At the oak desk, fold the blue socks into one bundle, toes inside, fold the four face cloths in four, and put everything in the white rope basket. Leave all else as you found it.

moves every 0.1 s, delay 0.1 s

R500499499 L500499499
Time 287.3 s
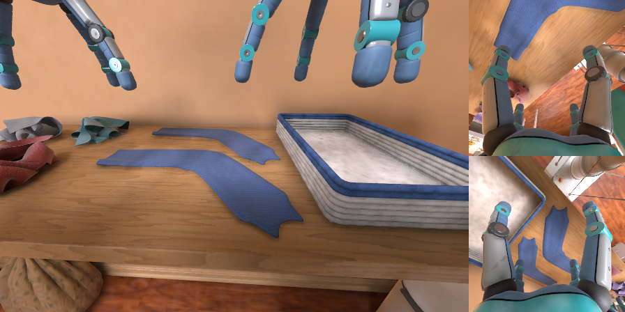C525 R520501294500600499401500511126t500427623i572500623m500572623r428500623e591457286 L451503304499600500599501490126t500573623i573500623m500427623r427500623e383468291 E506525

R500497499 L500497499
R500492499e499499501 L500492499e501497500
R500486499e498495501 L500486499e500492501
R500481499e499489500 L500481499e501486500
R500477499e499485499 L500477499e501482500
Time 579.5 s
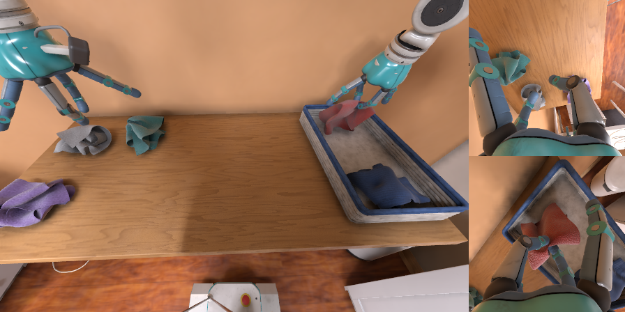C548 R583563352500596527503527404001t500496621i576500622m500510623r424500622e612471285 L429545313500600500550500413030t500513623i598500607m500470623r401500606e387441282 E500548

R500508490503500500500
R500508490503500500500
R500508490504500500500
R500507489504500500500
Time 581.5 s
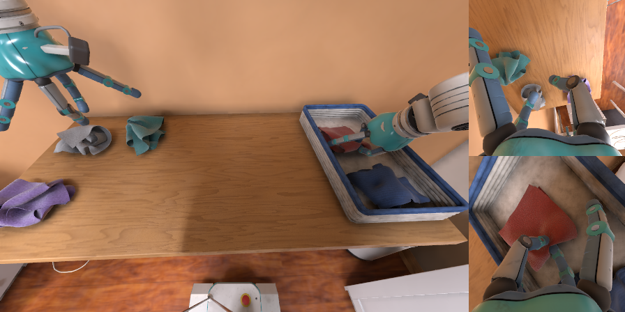C548 R583580330500586551503551414001t500496621i576500622m500510623r424500622e625484271 L429545313500600500550500413030t500513623i598500607m500470623r401500606e387441282 E500548

hold
R500500498
hold
hold
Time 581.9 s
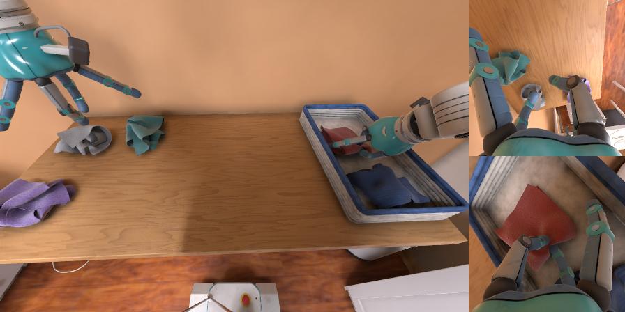C548 R583581329500585552503552415001t500496621i576500622m500510623r424500622e626485270 L429545314500600500550500413030t500513623i598500607m500470623r401500606e387441282 E500548

hold
R500502497
R500504494
R500503495
hold
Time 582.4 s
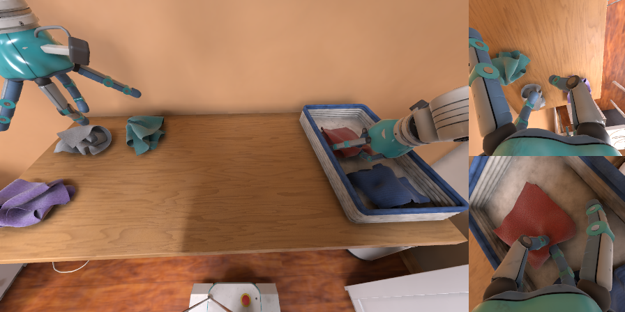C548 R583582328500585552503552415001t500496621i576500622m500510623r424500622e626486269 L429545313500600500550500413030t500513623i598500607m500470623r401500606e387441282 E500548

hold
hold
Rt500484501m500508500
Rt500483501
Rt500482502m500509501
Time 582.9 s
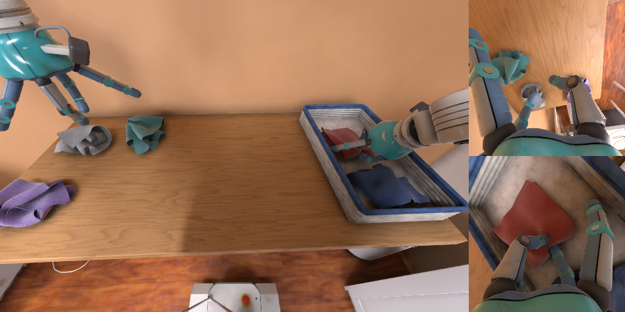C548 R583583327500585552503552415007t500490621i576500622m500511622r424500622e626487269 L429545313500600500550500413030t500513623i598500607m500470623r401500606e387441282 E500548

Rt500486501
Rt500491501
hold
hold
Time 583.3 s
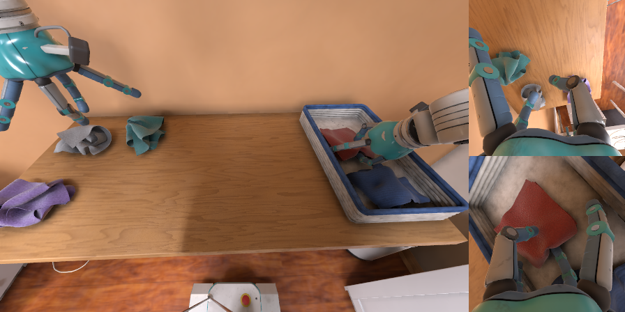C548 R583583327500585552503552415032t500473623i576500622m500518623r424500622e626487269 L429545313500600500550500413030t500513623i598500607m500470623r401500606e387441282 E500548

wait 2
R500498495
R500496491499500500500
R500494488498500500500
R500491487497500500500
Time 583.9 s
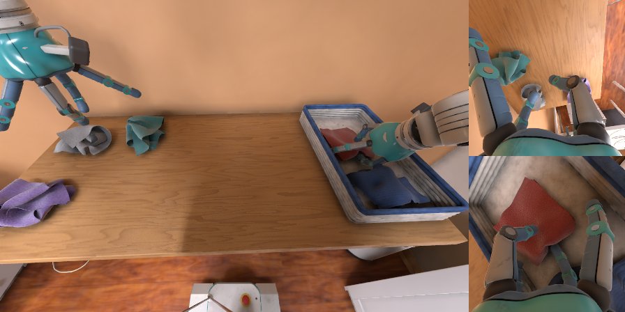C548 R583582325500586551503551414033t500472623i576500622m500518623r424500622e627485268 L429545313500600500550500413030t500513623i598500607m500470623r401500606e387441282 E500548

R500487489495500500500
R500483492493500500500
R499480494491500500500
R499478495490500500500
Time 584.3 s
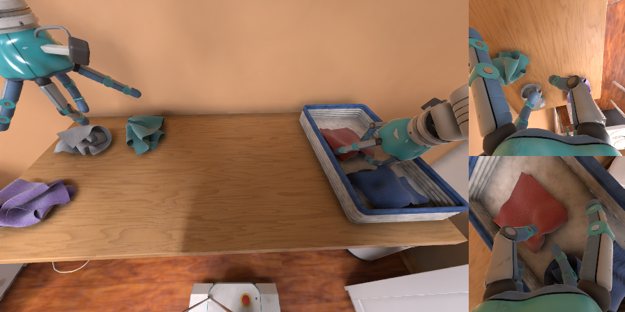C548 R583577321500590544503544410033t500472623i576500622m500518623r424500622e628478269 L429545314500600500550500413030t500513623i598500607m500470623r401500606e387441282 E500548

R499477498490502500500
R498479499490504501500
R498481499490507501500
R499482500491510501500
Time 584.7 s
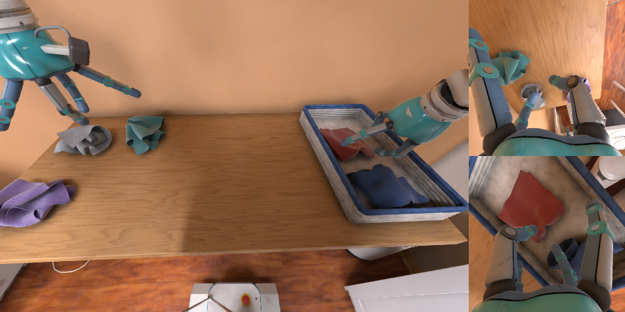C548 R582569320501595532500532405033t500472623i576500622m500518623r424500622e627470271 L429545314500600500550500413030t500513623i598500607m500470623r401500606e387441282 E500548

R498483500491511502500
R497483500490511502500
R497484501490511502500
R497484501490510502500
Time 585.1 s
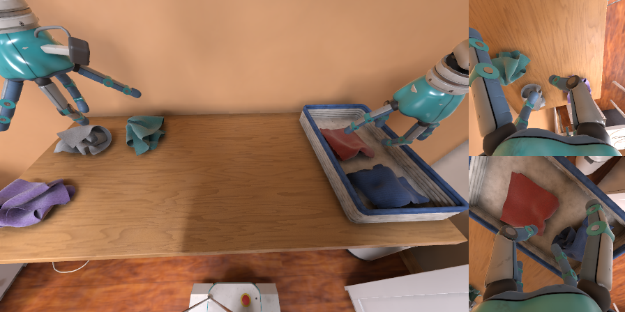C548 R582562320502598517484518403033t500472623i576500622m500518623r424500622e625465274 L429545313500600500550500413030t500513623i598500607m500470623r401500606e387441282 E500548

R497486500491509502500
R497489500492508501500
R497492500494506501500
R498493501496505501500
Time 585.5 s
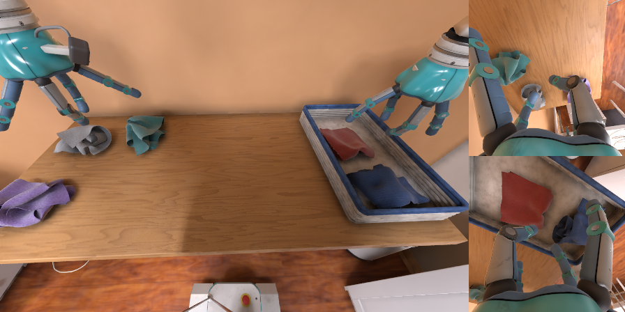C548 R580556320501600503470504405033t500472623i576500622m500518623r424500622e623463276 L429545313500600500550500413030t500513623i598500607m500470623r401500606e387441282 E500548

hold
hold
hold
Rm500502500
hold
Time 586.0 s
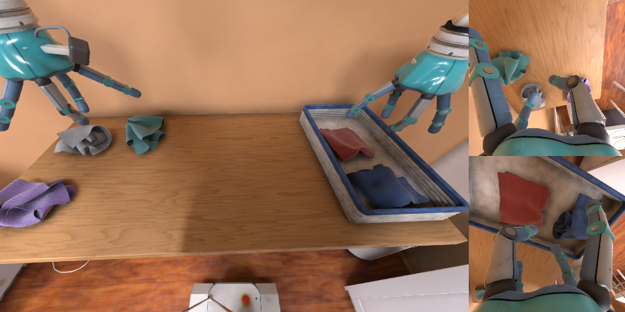C548 R580555320500600500466500406034t500472623i576500622m500520623r424500622e623462276 L429545314500600500550500413030t500513623i598500607m500470623r401500606e387441282 E500548

hold
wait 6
R500500498502498500500
R501502497504496499500
R502504496505495499500
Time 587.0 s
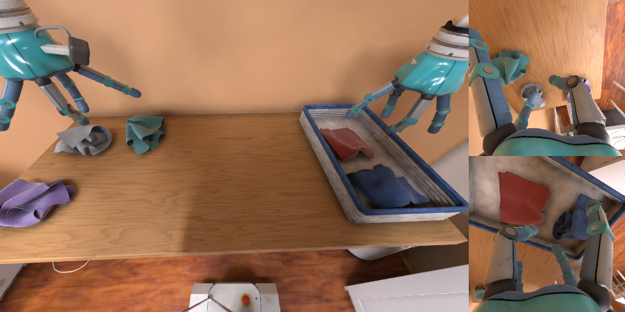C548 R580555320500600501468501405035t500472623i576500622m500520623r424500622e623462276 L429545314500600500550500413030t500513623i598500607m500470623r401500606e387441282 E500548

R502505496507493499500
R502508496509491498500
R501510495510490497500
R501511496510490498500
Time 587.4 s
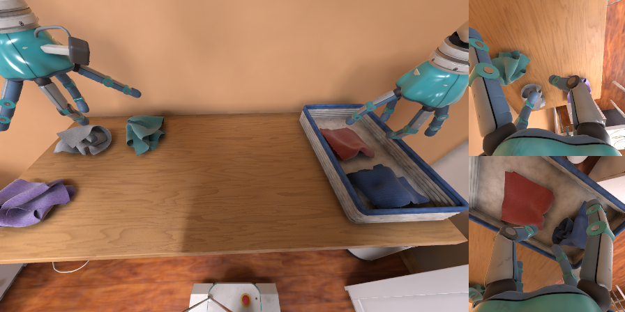C548 R581559319502599513480513403035t500472623i576500622m500520623r424500622e625464274 L429545313500600500550500413030t500513623i598500607m500470623r401500606e387441282 E500548

R502511497510490498500e504505496
R502512497511490498500
R501512498511490498500
R501513497510490498500
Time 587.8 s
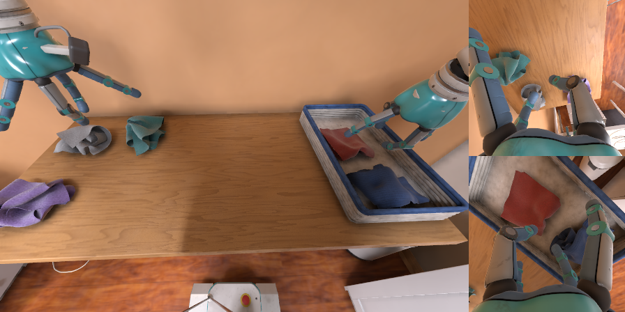C548 R581563318502596527493527404035t500472623i576500622m500520623r424500622e627466272 L429545313500600500550500413030t500513623i598500607m500470623r401500606e387441282 E500548

R501513498510490498500
R500514499511492498500
R500515500511495499500
R500515500511497499500
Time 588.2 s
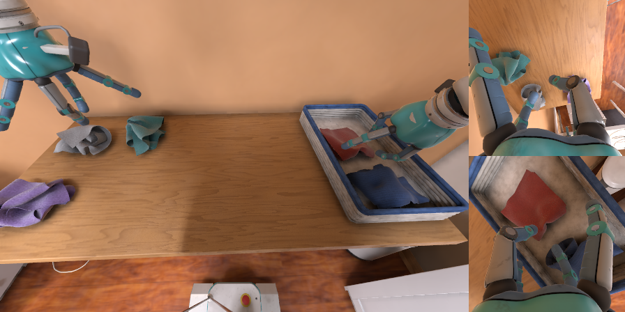C548 R582570318501591542508542409035t500472623i576500622m500520623r424500622e629473270 L429545313500600500550500413030t500513623i598500607m500470623r401500606e387441282 E500548

R500516501511498499500
R500515502510499499500
R500514502509499499500
R500511502507499500500
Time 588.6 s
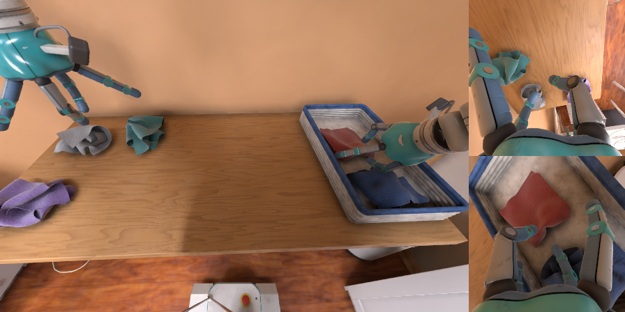C548 R582577319500583555511555417035t500472623i576500622m500520623r424500622e629483267 L429545313500600500550500413030t500513623i598500607m500470623r401500606e387441282 E500548

R500508501505499500500
hold
hold
hold
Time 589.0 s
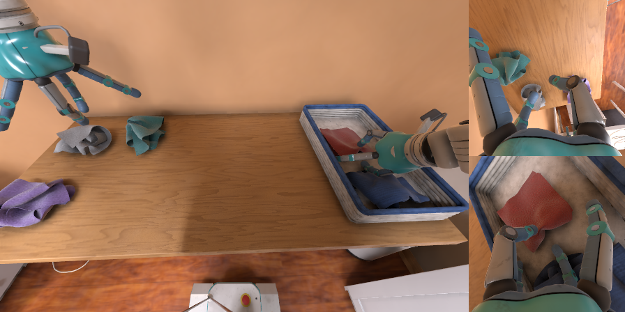C548 R582581320500579561513561422035t500472623i576500622m500520623r424500622e629488265 L429545313500600500550500413030t500513623i598500607m500470623r401500606e387441282 E500548

hold
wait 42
R500499502
R500500504
R500500507
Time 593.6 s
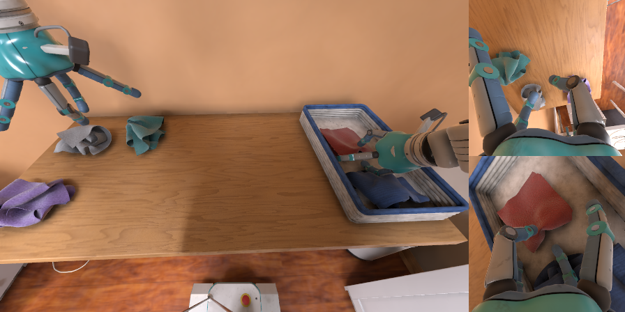C548 R582581320500579561513561422035t500472623i576500622m500520623r424500622e629488265 L429545313500600500550500413030t500513623i598500607m500470623r401500606e387441282 E500548

R499500509
R499499510500501501500
R500499510
R500499510
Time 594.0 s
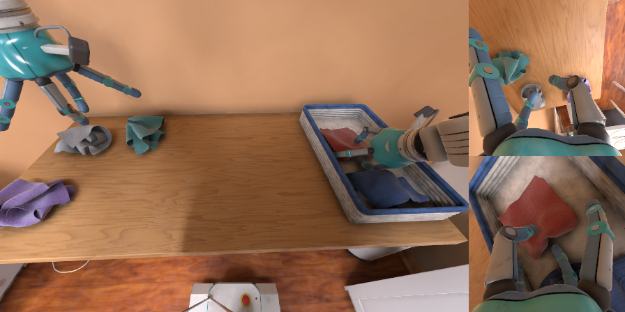C548 R582582324500579561512561421035t500472623i576500622m500520623r424500622e627488267 L429545313500600500550500413030t500513623i598500607m500470623r401500606e387441282 E500548

R500500510
R500500507
R500499504
R500499502
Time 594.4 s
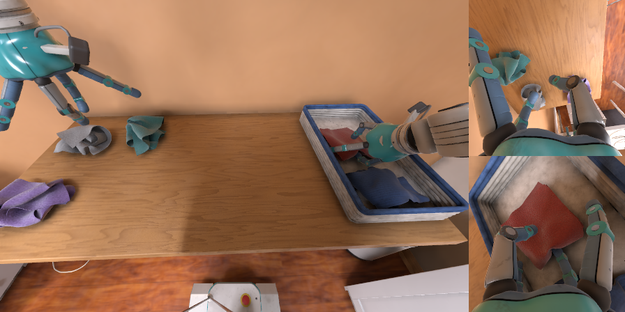C548 R582582329500579561511561421035t500472623i576500622m500520623r424500622e626489269 L429545314500600500550500413030t500513623i598500607m500470623r401500606e387441282 E500548

hold
hold
hold
Rt500516501m500490500
Rt500519499m500487497
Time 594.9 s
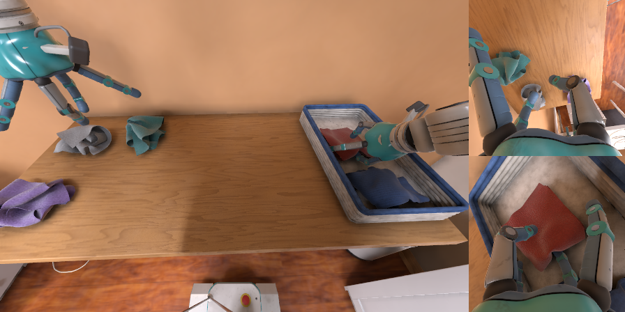C548 R582582329500579561511561422035t500472623i576500622m500520623r424500622e625489269 L429545313500600500550500413030t500513623i598500607m500470623r401500606e387441282 E500548

Rt500520497m500486496
Rt500519493m500484493
hold
hold
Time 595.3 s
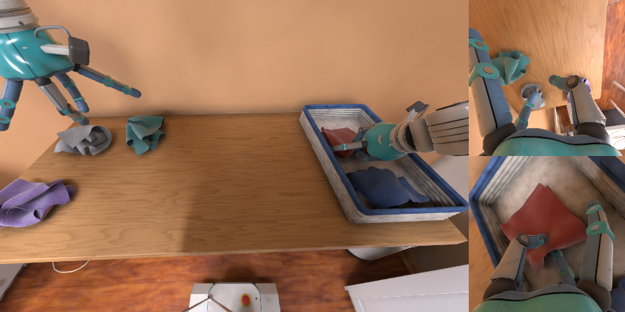C548 R582582329500579561511561421001t500493622i576500622m500508621r424500622e625489269 L429545313500600500550500413030t500513623i598500607m500470623r401500606e387441282 E500548

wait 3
R500494500501501500500
R500490501502501501500
R500486503502501501500
R499483504503501501500
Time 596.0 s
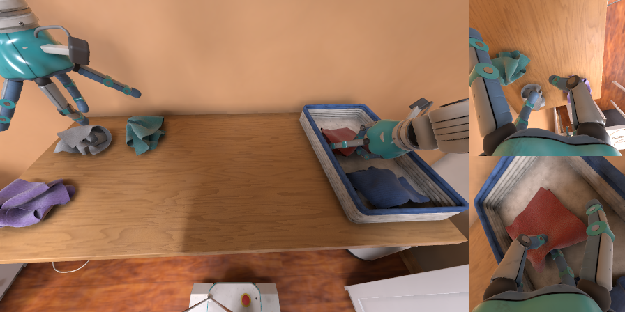C548 R582580330500578563510562422001t500493622i576500622m500508621r424500622e626488269 L429545313500600500550500413030t500513623i598500607m500470623r401500606e387441282 E500548

R499479505504501501500
R500476505504501501500
R500475505504501501500
R500474505504501501500
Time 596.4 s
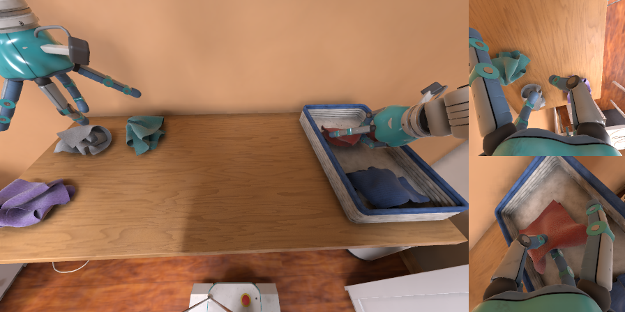C548 R581571332500575567508566426001t500493622i576500622m500508621r424500622e628484268 L429545313500600500550500413030t500513623i598500607m500470623r401500606e387441282 E500548

R499473506504501501500
R499471506504501501500
R497471505504501501500
R497471505504500501500
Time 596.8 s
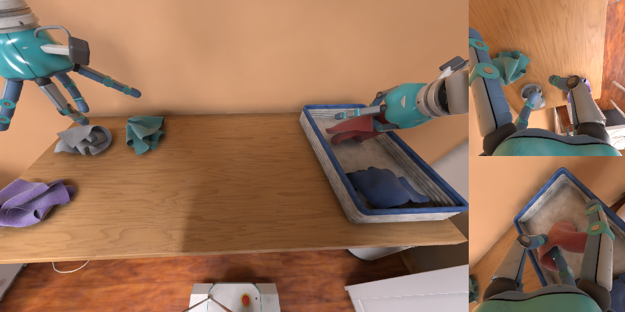C548 R581559335500570571506571430001t500493622i576500622m500508621r424500622e630478267 L429545313500600500550500413030t500513623i598500607m500470623r401500606e387441282 E500548

R497473505504500500500
R497476505504501500500
R496482504504501501500
R496486504503501501500
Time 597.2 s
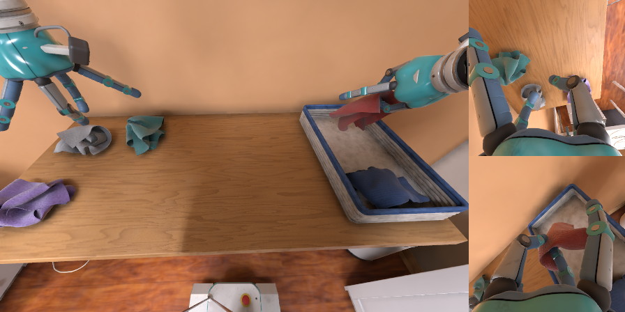C548 R580549338500566575505575434001t500493622i576500622m500508621r424500622e631474266 L429545313500600500550500413030t500513623i598500607m500470623r401500606e387441282 E500548

R493490503
R490493503501500501500
R486495502e493500509
R482495502e489501513
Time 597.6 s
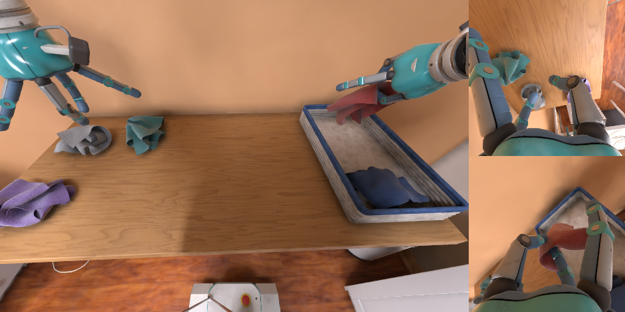C548 R576545340499564576503576436001t500493622i576500622m500508621r424500622e630473267 L429545313500600500550500413030t500513623i598500607m500470623r401500606e387441282 E500548

R478495502500501500500
R476496501
R473495501
R472495501500500501500
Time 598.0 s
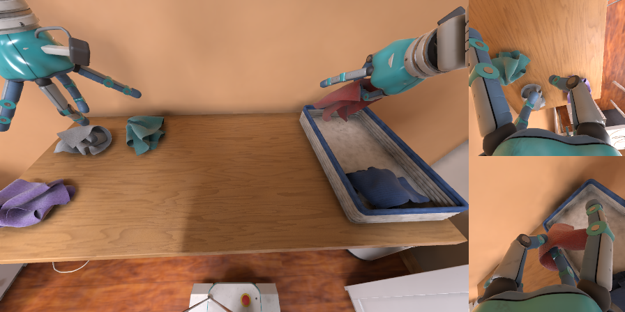C548 R566544341500565576503576436001t500493622i576500622m500508621r424500622e625474273 L429545313500600500550500413030t500513623i598500607m500470623r401500606e387441282 E500548

R471496502
R470497501500501501500
R471497501
R472497501
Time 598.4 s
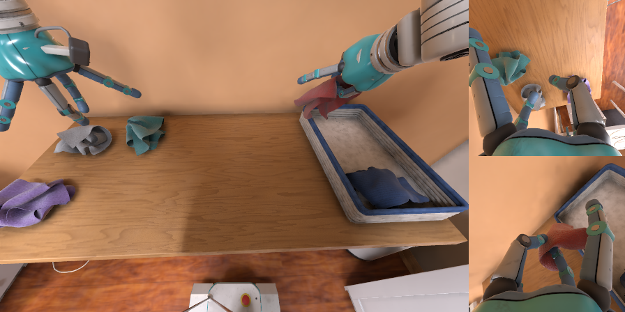C548 R553543342500565576501576435001t500493622i576500622m500508621r424500622e617477280 L429545313500600500550500413030t500513623i598500607m500470623r401500606e387441282 E500548

R473498501
R474499501
R476499501
R477500500500500501500
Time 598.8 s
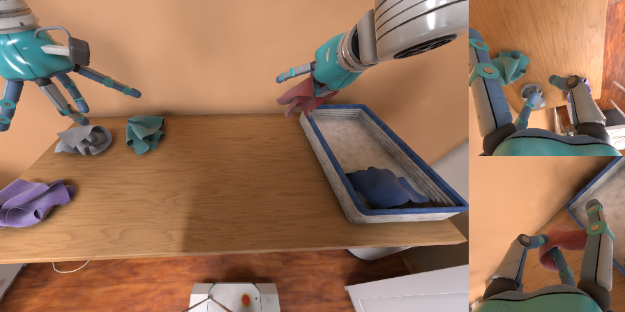C548 R542543343500565576501576435001t500493622i576500622m500508621r424500622e608480286 L429545313500600500550500413030t500513623i598500607m500470623r401500606e387441282 E500548

R477501501
R477502501
R477503501
R477504500
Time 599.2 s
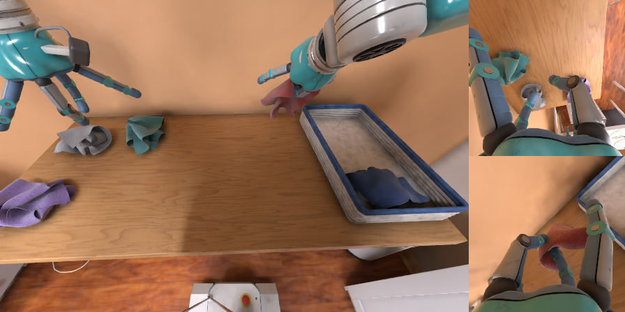C548 R530544344499565576500576435001t500493622i576500622m500508621r424500622e597484291 L429545314500600500550500413030t500513623i598500607m500470623r401500606e387441282 E500548

R477505500
R477506500
R478507501
R478507501
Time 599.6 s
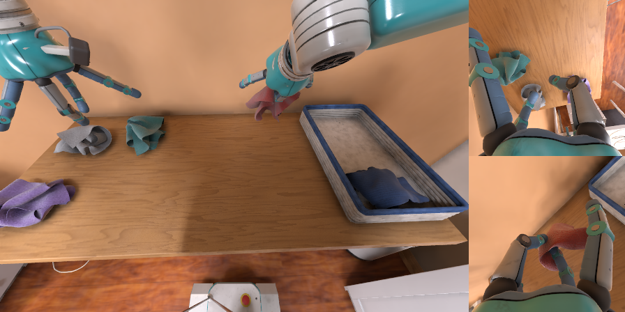C548 R521547344499565576500576435001t500493622i576500622m500508621r424500622e590487292 L429545313500600500550500413030t500513623i598500607m500470623r401500606e387441282 E500548

R480507500
R482506499
R486504499
R490503499
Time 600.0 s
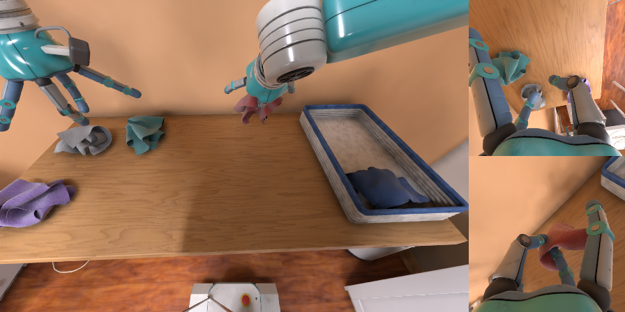C548 R513551345499565576501576435001t500493622i576500622m500508621r424500622e581490294 L429545313500600500550500413030t500513623i598500607m500470623r401500606e387441282 E500548

hold
R499499499
hold
hold
